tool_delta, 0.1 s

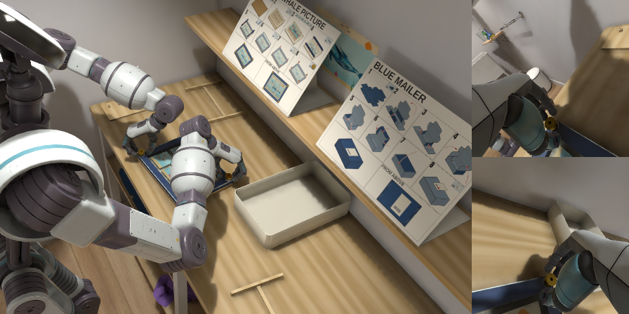R 39 1287 1281, 0 100 -1, 100 0 -6, 31, tips 21 32 153, 33 84 154, 9 84 154. L -291 1287 1393, 0 100 0, 100 0 1, 32, tips 21 -32 153, 34 -84 155, 9 -84 154. Base. Camera 1342, 4 68 73, 100 -5 0

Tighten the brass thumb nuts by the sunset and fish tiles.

R499502499500500454501t500500501i500500500m500500500 L501499499500500450499t501500500i500500500m500500500 B500500500
